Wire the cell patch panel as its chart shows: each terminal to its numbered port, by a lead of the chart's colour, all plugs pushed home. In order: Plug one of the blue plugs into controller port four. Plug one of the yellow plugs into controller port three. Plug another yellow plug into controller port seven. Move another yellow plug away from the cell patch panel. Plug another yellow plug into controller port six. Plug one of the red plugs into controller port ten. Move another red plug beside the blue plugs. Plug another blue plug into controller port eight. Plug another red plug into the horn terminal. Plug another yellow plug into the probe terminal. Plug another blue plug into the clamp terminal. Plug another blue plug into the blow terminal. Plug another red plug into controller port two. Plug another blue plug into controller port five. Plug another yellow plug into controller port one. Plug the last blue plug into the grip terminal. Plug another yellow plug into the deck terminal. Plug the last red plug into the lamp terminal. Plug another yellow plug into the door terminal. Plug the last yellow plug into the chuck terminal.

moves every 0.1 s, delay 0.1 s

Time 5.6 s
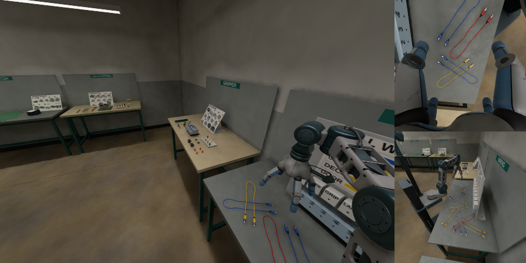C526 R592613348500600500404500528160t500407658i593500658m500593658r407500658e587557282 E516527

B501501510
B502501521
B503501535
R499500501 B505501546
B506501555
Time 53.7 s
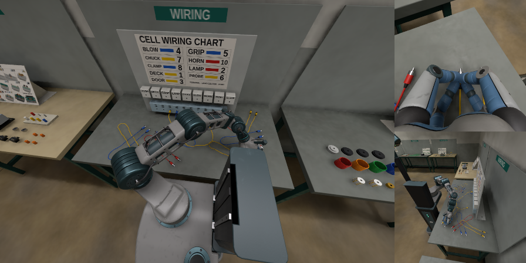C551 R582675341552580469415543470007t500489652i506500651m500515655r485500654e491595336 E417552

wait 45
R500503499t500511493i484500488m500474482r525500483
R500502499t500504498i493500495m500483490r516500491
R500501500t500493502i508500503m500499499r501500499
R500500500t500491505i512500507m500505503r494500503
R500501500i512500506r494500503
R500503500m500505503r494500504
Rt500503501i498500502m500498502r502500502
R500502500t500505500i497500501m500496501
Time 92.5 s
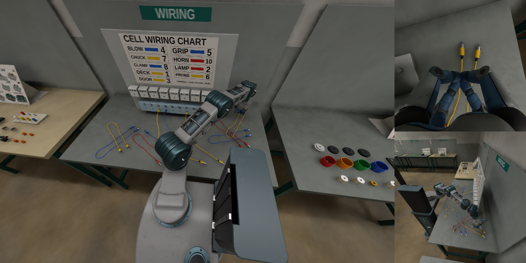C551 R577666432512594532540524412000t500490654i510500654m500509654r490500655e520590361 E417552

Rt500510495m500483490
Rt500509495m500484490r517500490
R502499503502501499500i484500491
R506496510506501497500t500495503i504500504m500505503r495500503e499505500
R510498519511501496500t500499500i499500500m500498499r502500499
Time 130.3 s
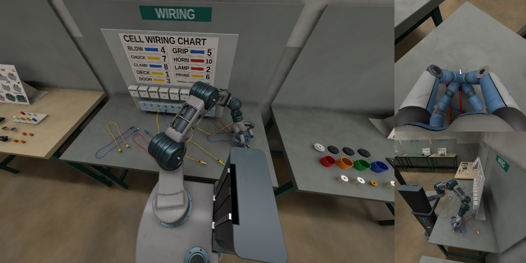C551 R571670364534580451410543508007t500489652i507500651m500515654r485500655e504581364 E417552

R490468503521520497500
R487473505524525498500e482477470
R485478507524529498500
R484482508523531499500
R482485509522534500500
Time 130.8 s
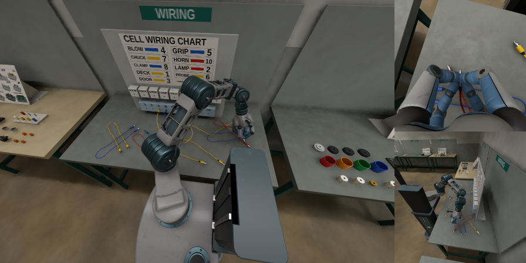C551 R566656367523593471423536553007t500489652i507500651m500515654r485500655e497569352 E417552

R481486510520536502500
R480488511517537502500
R480491512515539503500
R480493513512540503500
R479494512510540503500
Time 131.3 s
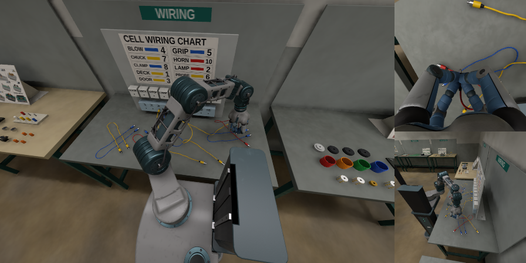C551 R555649373511599492474510596007t500489652i507500651m500515654r485500655e490564341 E417552

R479496513508540503500
R479497514507540503500
R479498515506540502500
R479498514505541502500
R478499514505541502500
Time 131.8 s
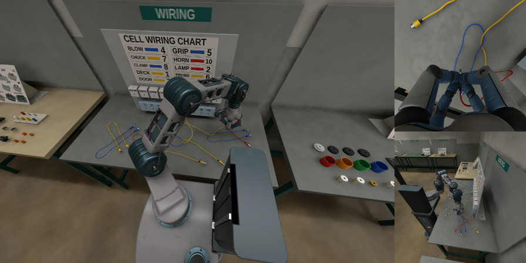C551 R544647381505600501545497589007t500489652i507500651m500515654r485500655e485563339 E417552

R479500515506541501500
R479502516507540501500
R478502516509540502500
R479503515511540503500
R480504515512540504500
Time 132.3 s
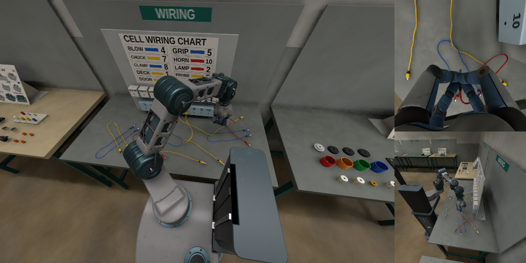C551 R533647389506599508593492536007t500489652i507500651m500515654r485500655e478561337 E417552

R480506516515538505500
R480508517517537507500
R482508517519535509500
R483510517520533510500
R485513518521531512500
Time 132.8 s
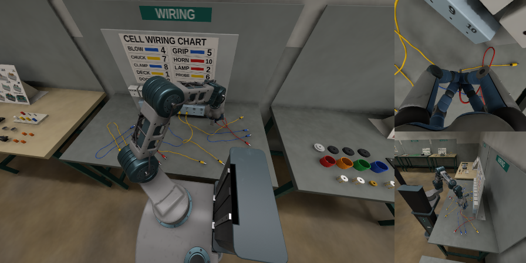C551 R523651398508595530595502468007t500489652i507500651m500515654r485500654e472559332 E417552

R486514519522528513500e499507491
R490516519520522512500e504510496
R492517518517517511500
R497516516512512508500
R499513512508507505500
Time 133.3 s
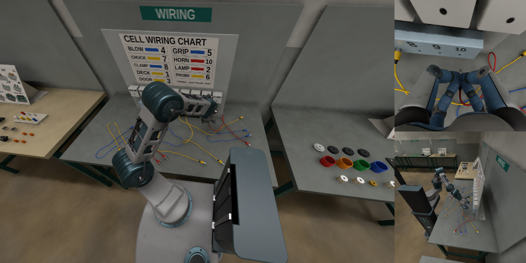C551 R517658409509582557568537437007t500489652i507500651m500515654r485500654e473562330 E417552

R500507506504503502500
R501503502
hold
hold
hold
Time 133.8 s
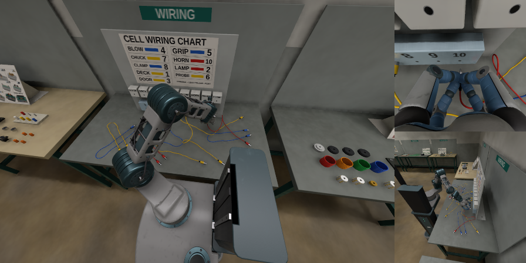C551 R516661412509578562562545435007t500489652i507500651m500515654r485500655e475564331 E417552

hold
hold
R500500505
R501500509500499500500
R501500510
R501500508
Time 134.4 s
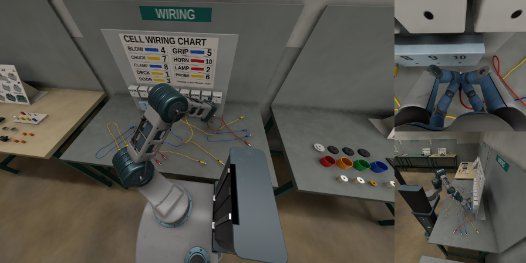C551 R517661414509578562562545435007t500489652i507500651m500515654r485500655e475565333 E417552

R500499506
R500500506
R501498505
R501497503
R500497502
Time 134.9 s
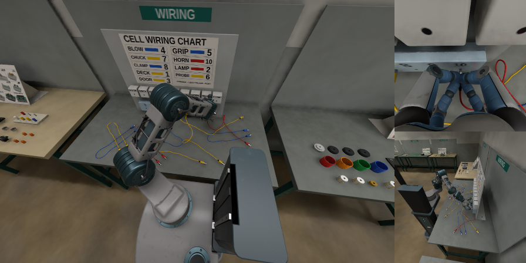C551 R517661418509578562562545436007t500489652i507500651m500515654r485500655e476566335 E417552

hold
hold
hold
hold
hold
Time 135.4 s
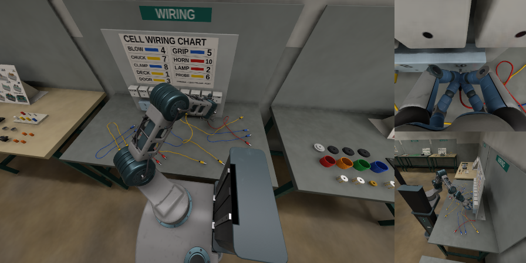C551 R517661418508578562562544435007t500489652i507500651m500515654r485500655e476566335 E417552

R501498505
R501497508
R501497510
R501497510
R501497509
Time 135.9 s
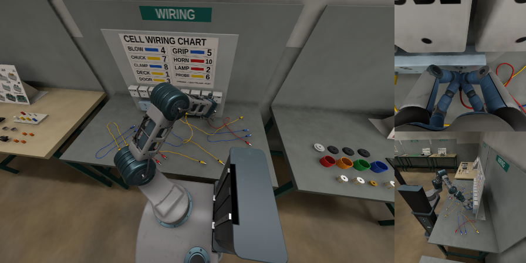C551 R517661419508579561562544435007t500489652i507500651m500515654r485500655e476566336 E417552

hold
hold
R501498505502500499500
hold
hold
hold
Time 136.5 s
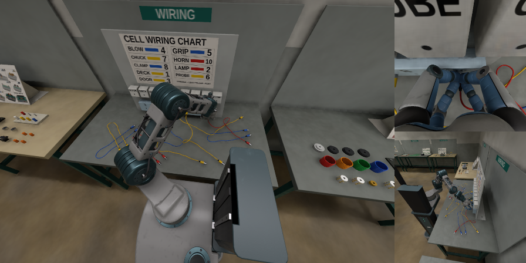C551 R517660420509578561562544435007t500489652i507500651m500515654r485500655e476566337 E417552

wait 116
R500499502501500500500
R500500500500500500500
R500500499t500507496i489500493m500480488r520500488
R500499498t500496502i505500502m500495498r504500498
R499493494t500488505i515500506m500507502r493500502
R499487488t500487505i517500506m500510503r490500503
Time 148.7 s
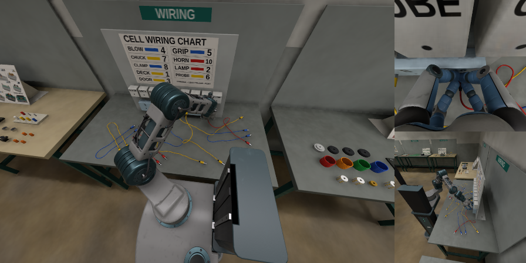C551 R517660419508579561562544435010t500487653i510500652m500516655r484500655e476566336 E417552

R500483484500500501500t500491503m500510503r489500503
R503482480498501502500i506500502m500505502r495500502
R512478470495504503500r499500500
R522475459493507504500
R531477454491509506500
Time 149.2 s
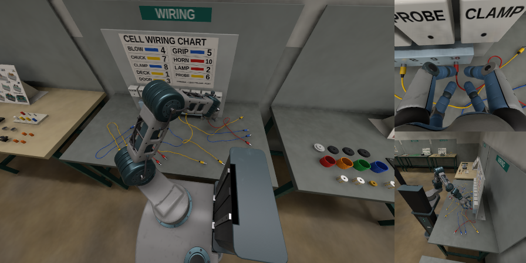C551 R520650408509581558558543431030t500476658i524500657m500525658r475500658e473560329 E417552

R536483455490510507500
R541488458489510506500
R543492458489511506500
R545496459488512506500
R546500461488513505500
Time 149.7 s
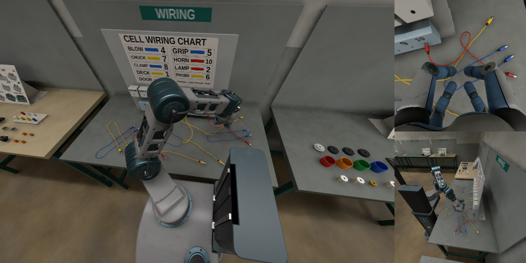C551 R540643385509591541540535415030t500476658i524500657m500525658r476500657e478556324 E417552

R546505463488513504500
R546510464489513504500
R545517466489513503500
R542524469489512502500e531520508
R532530476491510501500
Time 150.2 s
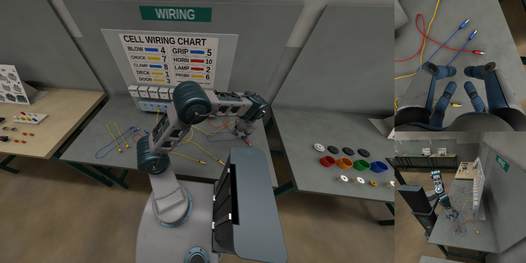C551 R563649365509598520516519403030t500476658i524500657m500525658r476500657e493560326 E417552

R522533484493508500500
R512529491496505500500
R505521497
R501511499
hold
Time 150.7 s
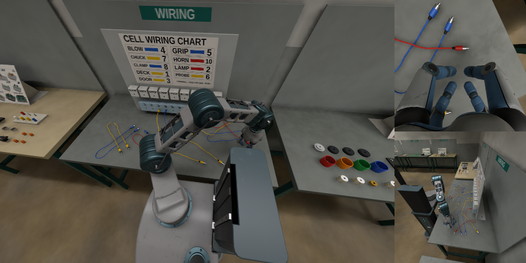C551 R572662359508599511506511401030t500475658i524500657m500525658r476500657e504568329 E417552

hold
hold
R503502505495501497500
R507505510491501495500
R510508516487501492500
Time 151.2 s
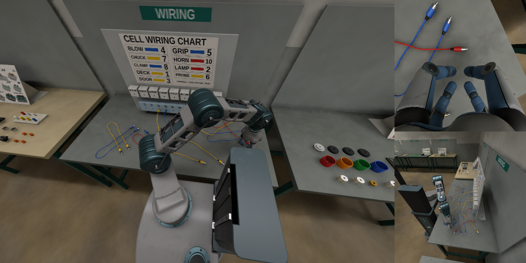C551 R573663360511599507506506400030t500476658i524500657m500525658r476500657e503569331 E417552

R513510518484501490500
R514512520483501490500
R514513521483502490500
R512514518484502490500
R509515514487501491500t500501500i499500500m500498499r501500500
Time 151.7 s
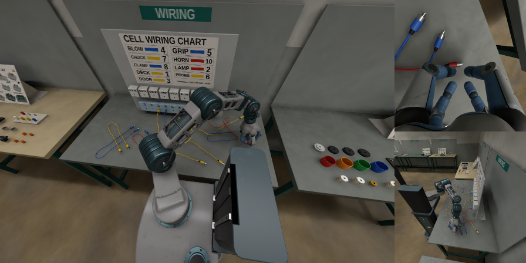C551 R580669368526595480502479402030t500475658i524500657m500525658r476500657e505578348 E417552

R505514508492500494500t500505498i493500497m500492497r507500497
R502513503t500503500i497500500m500496500r503500500
R500511500t500506497i490500496m500490496r510500496
R500509500t500500501i501500501m500501501r499500501
R500506500500500500500t500506498i491500496m500490496r509500496
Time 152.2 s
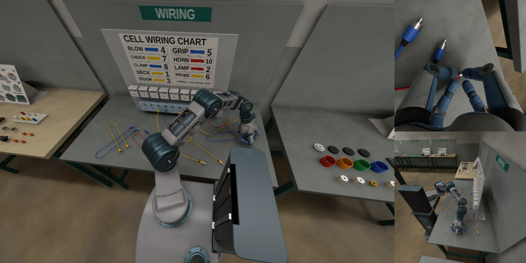C551 R582675371532590471500469405017t500481656i517500655m500517655r483500655e507586357 E417552

Rt500497502i504500502m500503502r496500502
Rt500502499i497500499m500497499r503500499
Rt500506497i492500496m500492496r509500496
Rt500513493i480500489m500481489r519500489
Rt500519489i474500483m500474483r527500482
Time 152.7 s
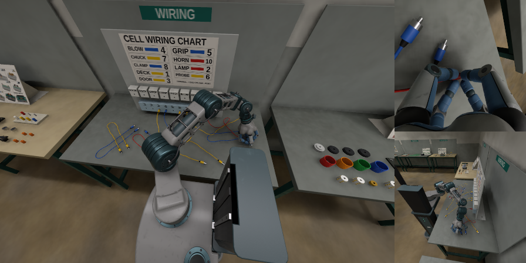C551 R582676371532590471500470405008t500483655i512500653m500511653r485500654e508587358 E417552

Rt500515492i481500488m500481487r524500485
Rt500509495i489500494m500489494r516500491
Rt500505498i495500498m500495498r510500495
R500501500
hold
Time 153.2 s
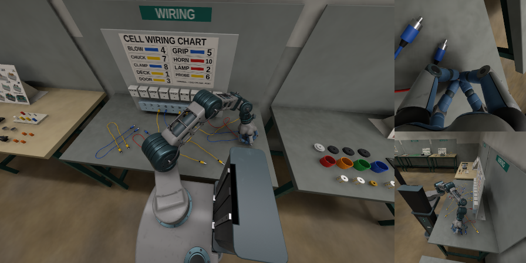C551 R582676371532590471500470405007t500484655i510500653m500510653r485500655e508587358 E417552

Rt500507497i492500495m500492495r512500494
Rt500509496i489500493m500489493r515500492
Rt500511494i486500491m500486491r519500489
Rt500513493i483500489m500483489r522500487
Rt500515491i480500487m500480486r525500484
Rt500517489i478500484m500478484r527500481
hold
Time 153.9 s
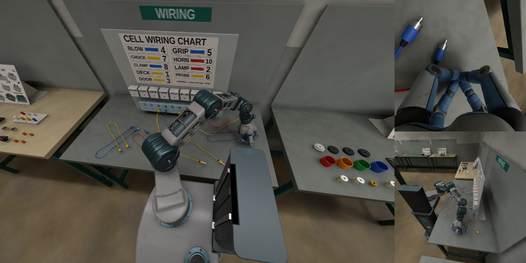C551 R582676371532590471500470405005t500484655i509500652m500509653r486500655e508587358 E417552

R500500500t500515491i481500487m500481487r524500484
R500496500t500516491i480500486m500480486r526500483
R500491500t500511494i487500491m500486491r519500488
R500483500t500506498i495500497m500494497r511500494
R500477501499499500500t500505498m500495497r510500495
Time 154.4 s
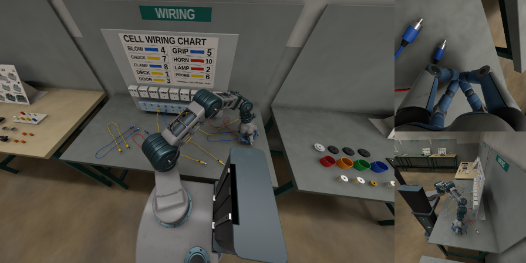C551 R582674371532590471500469405006t500484655i509500652m500509653r486500655e507586357 E417552

R502477507500494501500
R503482514501487503500
R505486523501479504500
R507490531502474505500t500508496i491500495m500491494r514500492
R508494535502471504500t500510495i487500493m500487492r517500490
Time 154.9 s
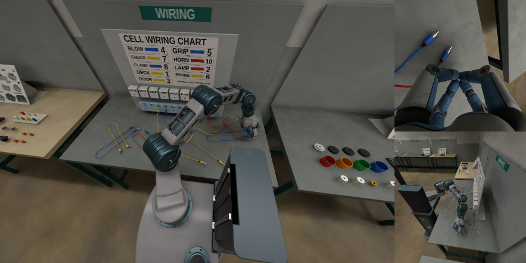C551 R584664378534592479523471407007t500484655i510500653m500510653r486500655e506581357 E417552

R509496535502470503500t500512493i484500490m500485490r520500487
R509498536502470501500t500514492i482500488m500482488r523500485
R509501537502470500500t500516490i479500485m500479485r526500482
R509506536502470499500t500517489i478500484m500478484r527500481
R509509536502471498500
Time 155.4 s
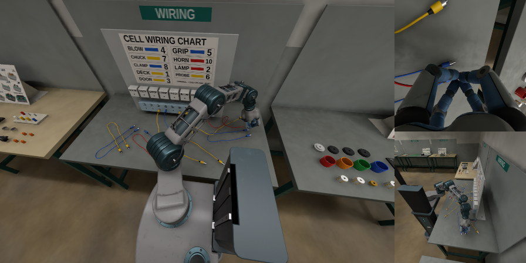C551 R588664397536593500568474432006t500484655i509500652m500509652r486500655e509581357 E417552

R508513534502472497500
R507518532502473496500
R506522523502479496500
R504522515502485496500
R502517508502492497500
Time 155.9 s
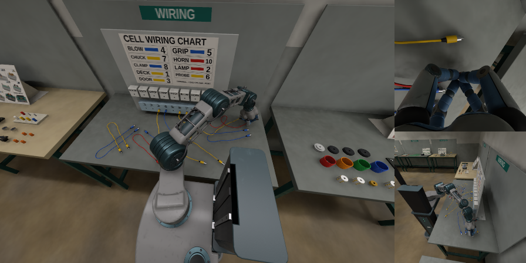C551 R592672413537591518589470467006t500484655i509500652m500509652r486500655e515587359 E417552

R500511503501496499500
R500506500t500515491i482500487m500481487r524500484
Rt500510495i489500493m500489493r516500490
Rt500506498i496500498m500495498r510500495
R500500500m500495497
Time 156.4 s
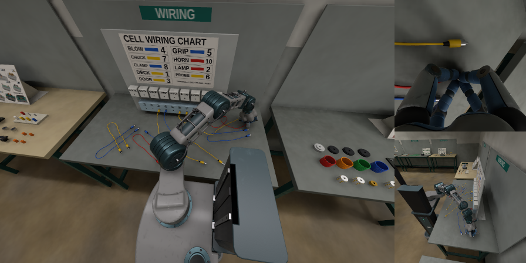C551 R592676414537590521591469472006t500484655i509500652m500509653r486500655e516589359 E417552

hold
Rt500505497i495500497m500495497r509500495
Rt500501499i501500500m500501500r503500498
R499496499501503500500t500495501i509500503m500510503r495500501
R497490498503509502500t500494502i512500504m500512504r492500502
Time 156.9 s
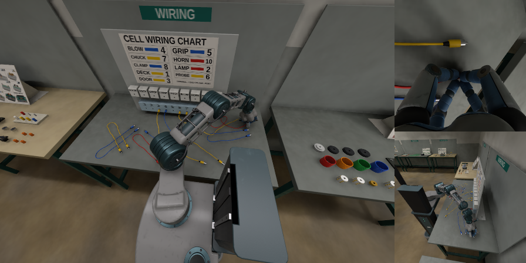C551 R592676414537590521591469471009t500483655i512500654m500512654r485500655e516589359 E417552

R494486497506517505500t500499501i501500501m500500501r501500500
R491485495509525507500t500511495i483500492m500483492r517500492
R488485493511532509500t500502501i498500501m500498501r502500501
R486487492513536510500t500500502i501500503m500502503r499500503
R485490491513537510500t500498503
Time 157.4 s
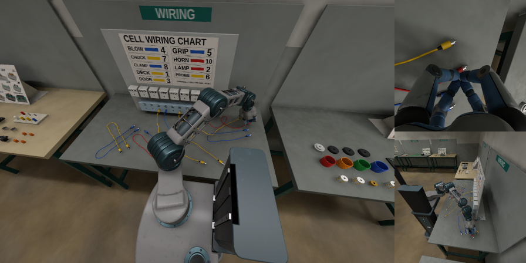C551 R588669412536591519573486433010t500484656i513500655m500513655r487500655e513585357 E417552

R485492491513538510500t500501500i499500500m500499500r501500500
R485494491512538510500t500511494i484500491m500484491r516500491
R486495491512538510500t500502501i500500501m500500501r500500501
R487497492511536509500t500504498i492500496m500492496r508500496
R489498493510532508500t500511493i481500488m500480487r519500488
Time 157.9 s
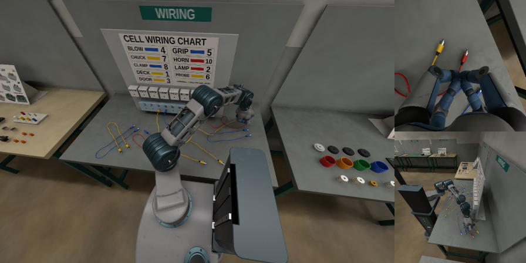C551 R580666407532593518514514402007t500487656i511500656m500512656r489500656e507580354 E417552

R490501495507525506500t500499501i503500501m500502501r497500501
R494502496505518504500i505500503m500504502r495500503
R497501498503510503500
R499501499
hold
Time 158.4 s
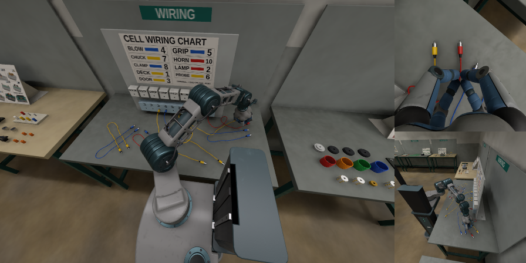C551 R577666405530594517479524405009t500486657i514500657m500514657r486500657e504578353 E417552

R500500500500500500500
hold
R500498499
R498493495500501500500
R496487489500503500500
R493484478500505500500
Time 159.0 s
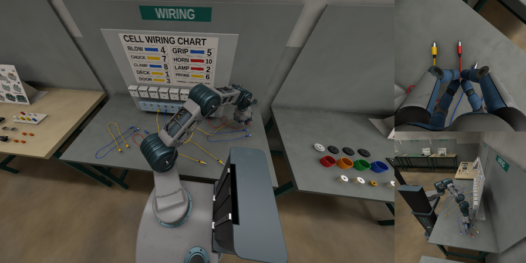C551 R576665404530594517478524405009t500486657i514500658m500514657r486500658e504578352 E417552

R490484468500506500500
R488489460500507500500
R487496457500508500500
R489507463500508500500
R491515472500506501500
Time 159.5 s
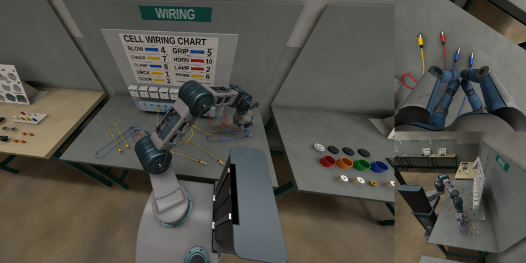C551 R571659388532594514468525409009t500486657i514500658m500514657r486500658e495568343 E417552

R495517484
R498515493
R499509498500501500500
hold
hold
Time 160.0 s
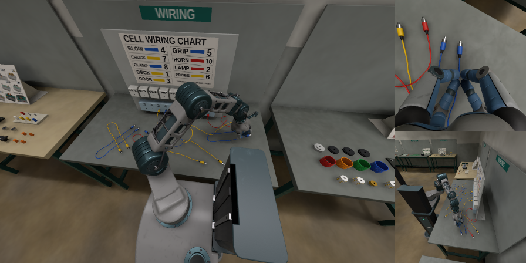C551 R569666380532594512462525411009t500486657i514500658m500514657r486500658e494568339 E417552

R508497504501500496500
R517496508502501491500
R525500511504502486500e499511505
R530507512505502484500t500494500i506500500m500506500r494500500e503517507
R527515511505501485500t500492500i508500500m500508500r492500500e506520508
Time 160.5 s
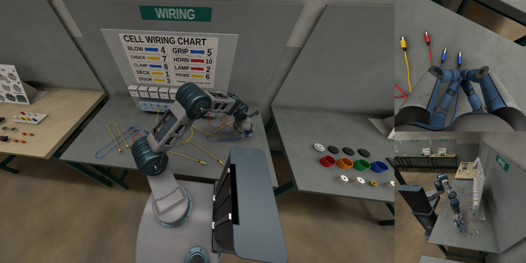C551 R575665382543589515464532412009t500486657i514500658m500514657r486500658e494570341 E417552

R521520509504501488500t500495500i505500500m500505500r495500500
R511520505503501493500t500495500i506500500m500506500r494500500
R504516502t500501500i500500499m500499500r500500499
R500512500500500499500i499500500r501500500
R500509500
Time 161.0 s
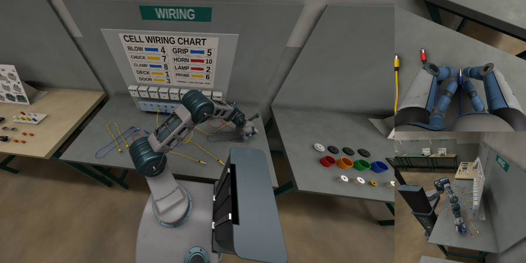C551 R585673386557580518468542415025t500478657i522500657m500522657r478500658e498579344 E417552

Rm500499500
hold
Rt500505500i495500500m500496500r505500500
R500501500
Rt500505500i494500500m500495500r506500500
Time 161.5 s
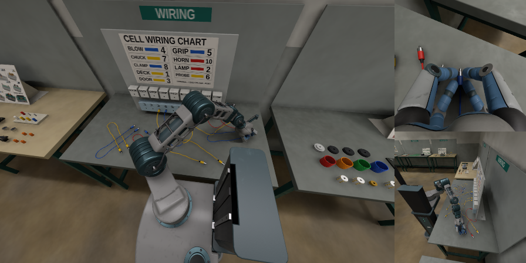C551 R585676386557580518468542415019t500481657i519500658m500519657r480500658e498580345 E417552

Rt500503500m500494500r506500499
Rt500505498i491500496m500490496r511500495
R500502500t500513493i480500489m500478488r523500487
Rt500500501i501500500m500495498r505500498
Rm500495499r505500499
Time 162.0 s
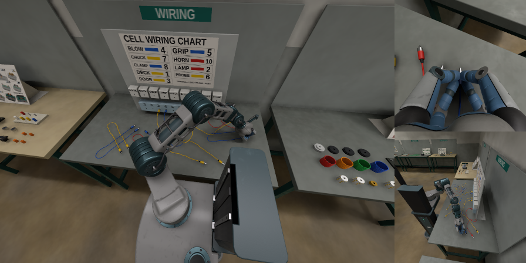C551 R585676386557580518468542415008t500489656i509500656m500517658r483500658e498580345 E417552

Ri503500502m500494499r506500499
Rm500493498r507500498
Rm500492497r508500496
Rm500491497r509500496
Rt500491500i510500500m500501497r499500497
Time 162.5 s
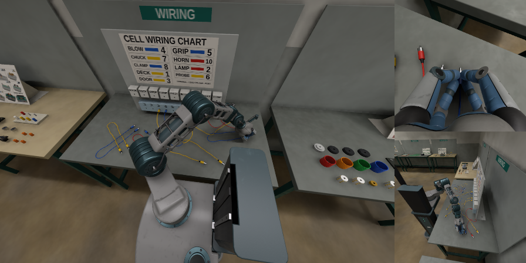C551 R585675386557580518468542415011t500487658i513500658m500517659r483500659e498580345 E417552

R501501500m500502496r498500496
R501500500t500491500i509500500m500503496r497500496
R500498500m500503497r497500497
Rt500502500i498500500m500499499r502500499
R500501500m500499501r501500501
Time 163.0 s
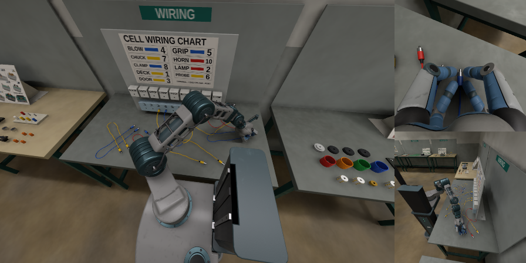C551 R585675386557580518468542415025t500477658i523500658m500520655r479500655e498580344 E417552

R500503500t500506499i494500499m500499502r500500502
Rt500506500i494500500m500493502r506500502
Rt500506500i495500500m500498502
Ri495500500m500496501r504500501
Rt500502499i498500499m500497499r502500499
